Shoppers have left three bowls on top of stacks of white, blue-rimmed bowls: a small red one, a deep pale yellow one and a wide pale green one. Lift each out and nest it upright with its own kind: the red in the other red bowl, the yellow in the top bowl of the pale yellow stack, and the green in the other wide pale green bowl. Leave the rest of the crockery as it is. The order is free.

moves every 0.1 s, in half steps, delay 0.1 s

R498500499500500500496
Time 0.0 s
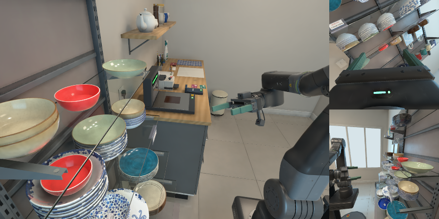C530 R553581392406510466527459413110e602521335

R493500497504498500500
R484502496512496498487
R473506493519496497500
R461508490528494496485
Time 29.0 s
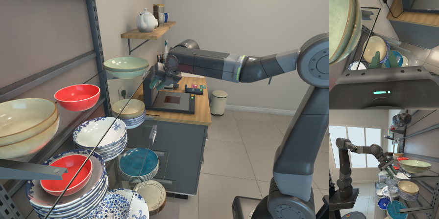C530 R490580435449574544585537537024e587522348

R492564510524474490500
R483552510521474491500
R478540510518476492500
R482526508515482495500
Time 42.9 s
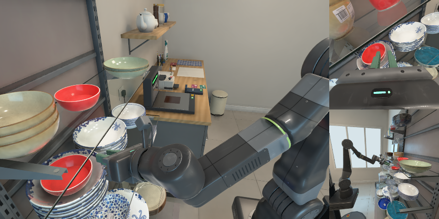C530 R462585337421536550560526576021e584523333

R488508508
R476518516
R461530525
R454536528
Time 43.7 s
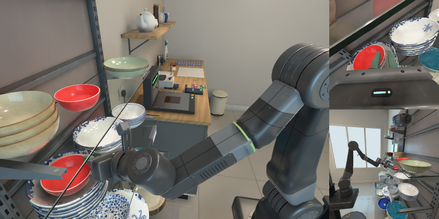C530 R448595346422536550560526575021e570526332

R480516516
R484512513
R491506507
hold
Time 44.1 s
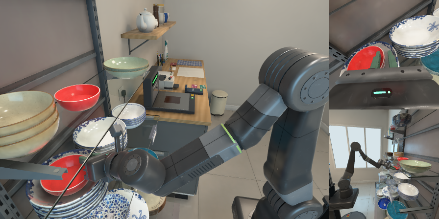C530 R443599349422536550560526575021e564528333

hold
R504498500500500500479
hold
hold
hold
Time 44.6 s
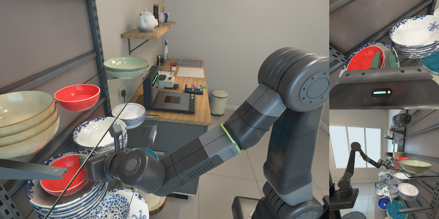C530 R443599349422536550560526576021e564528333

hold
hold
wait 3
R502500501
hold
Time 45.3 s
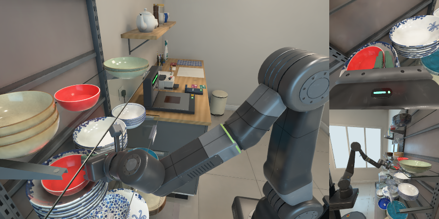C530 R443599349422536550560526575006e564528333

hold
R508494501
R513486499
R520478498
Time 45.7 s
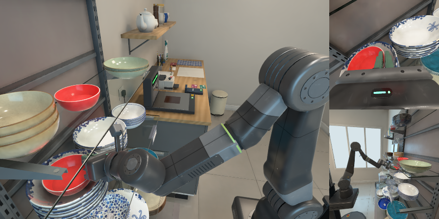C530 R444599349422537550560526575006e564528333

R525472497
R527474498
R525478497
R516488498
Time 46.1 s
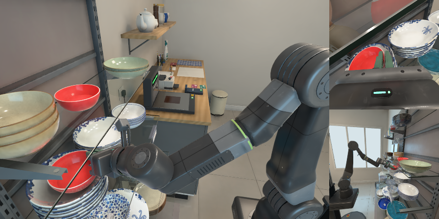C530 R449594348422536550560525576006e570526333

hold
hold
R502498501497500501500
R502496501
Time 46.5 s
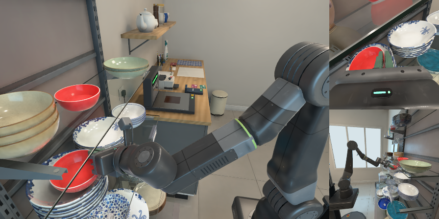C530 R450593348422536550560525576006e572525333

R508494501497500503500
R516490502491500505500
R529482499488500508500
R542472494489500506500
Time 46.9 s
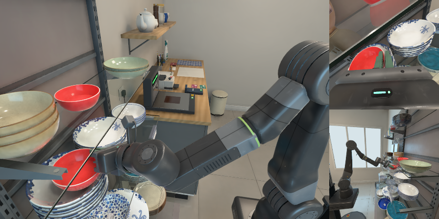C530 R452592348421537549560530574006e574525334

R563468494
R585470499500500500500
R601474501503502499500
R609478504505502498500
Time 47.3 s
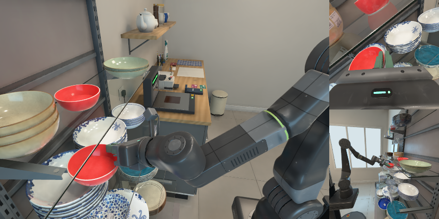C530 R466586347420537548559533574006e588522336

R606470512506502496500
R597454521505502498500
R576434532503502499500
R547418543
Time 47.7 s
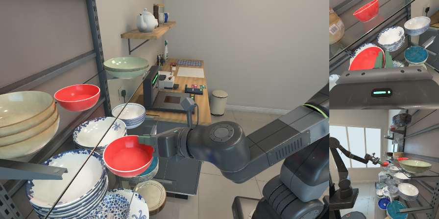C530 R488578349421536550560529574006e611521341

R525406549498502499500
R511402552497504501500
R499402554
R483408556499502502500
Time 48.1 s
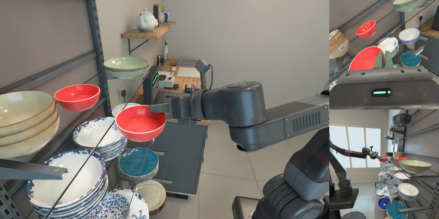C530 R493558360422537551562529573006e626524344

R462422556498502504500
R436444554
R415468549499502502500
R404488542
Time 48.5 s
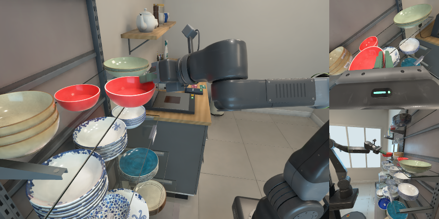C530 R483544372422537551562530572006e622523340

R402500537499500502500
R402504537
R403504535499500502500
R406504532
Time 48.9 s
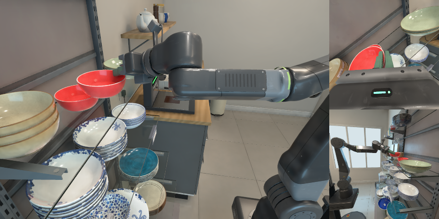C530 R463543381422537551562531572006e601521338

R421502528
R444502520499500502500
R469500511
R490498504
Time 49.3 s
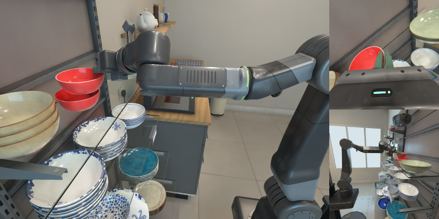C530 R448544386422537551562531572006e584522340

hold
hold
hold
hold
hold
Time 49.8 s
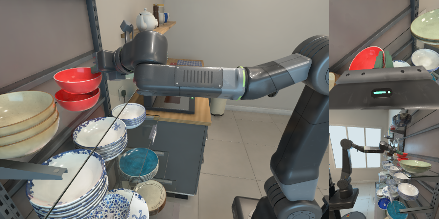C530 R447544387422537551562531572006e582523340

R503498497
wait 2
R503498499
hold
R500500500
R493510501
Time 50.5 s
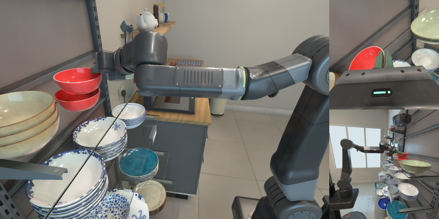C530 R447544386422537551562531572006e582523340

R486524503
R486532503500500500500
R490532502
R497526501
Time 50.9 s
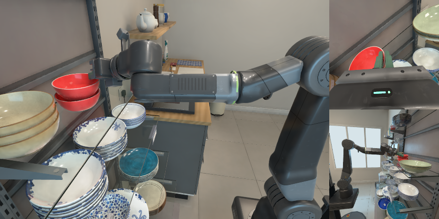C530 R444550387422537551562531572006e579523340

R503520499
R503510497498500499500
R503504499500500500514
R503500499500500500500
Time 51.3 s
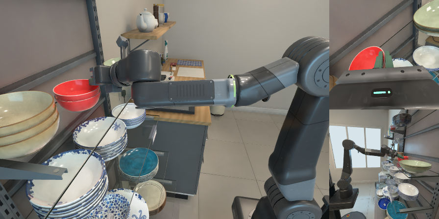C530 R443554387423538551562531572006e578524340

hold
hold
hold
hold
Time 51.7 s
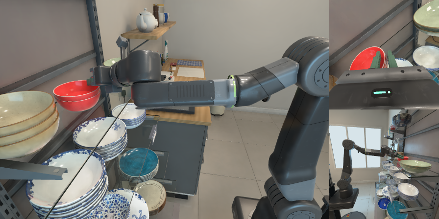C530 R443554387423537551562531572020e578524340

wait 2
R510486496
R520472489500500500503
R534462482
R546464478500500500512
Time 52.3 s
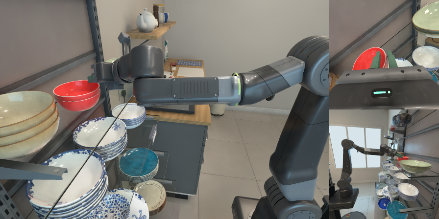C530 R446551385423537551562531572020e580523340

R565472473
R582482469500500500509
R586488471
R576490473500500500503
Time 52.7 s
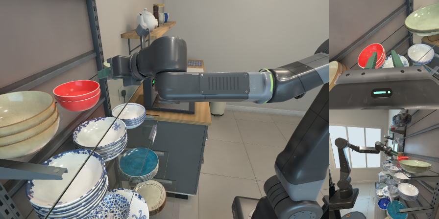C530 R460545379423537551562531572042e593521339

R556494480
R536498487
R518500494
hold
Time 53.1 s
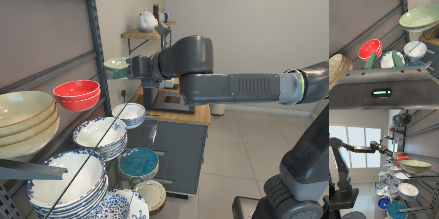C530 R471544375423537551562531572045e606521338

hold
hold
hold
hold
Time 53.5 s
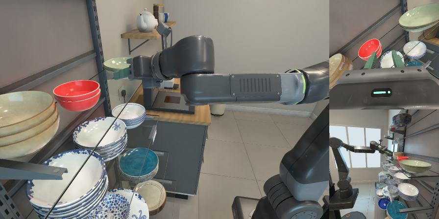C530 R471544375423537551562531572045e607521338

hold
hold
R500498500
hold
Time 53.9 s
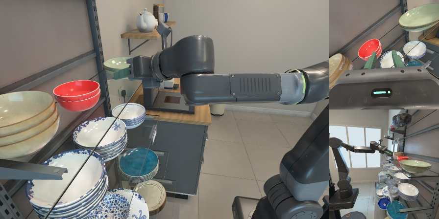C530 R471544375423537551562531572045e607521338

R500500500
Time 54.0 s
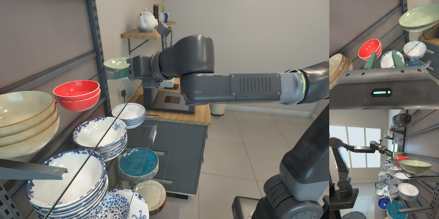C530 R471544375423537551562531572045e607521338

hold
hold
hold
hold
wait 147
done
